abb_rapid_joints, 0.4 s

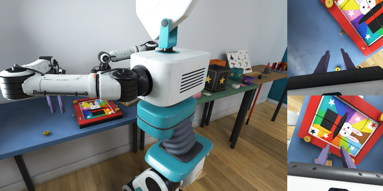R joints 99 -3 -101 72 -78 82 -22, 458 76 889, 0 0 -100, 100 9 0, 41. L joints 96 59 -96 91 -87 88 -17, 493 358 889, 1 0 -100, -75 -66 -1, 42. Torso joints 313. Base. Camera -342 532 1323, 65 -63 -42, -69 -72 3
T_ROB_R: MoveAbsJ [99.3,-3.2,-100.8,72.0,-77.5,82.2,-21.8], vmax, fine, tool0;
T_ROB_R: g_MoveTo 41.3;
T_ROB_L: MoveAbsJ [95.8,59.4,-96.1,91.2,-87.3,88.5,-16.7], vmax, fine, tool0;
T_ROB_L: g_MoveTo 42.0;
Set_torso [312.5];
Set_base [0.0,0.0,0.0];

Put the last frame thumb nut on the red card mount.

T_ROB_R: MoveAbsJ [96.5,-5.9,-98.5,60.8,-79.6,85.3,-70.9], vmax, fine, tool0;
T_ROB_L: MoveAbsJ [95.4,68.2,-95.1,96.2,-88.0,89.7,18.4], vmax, fine, tool0;
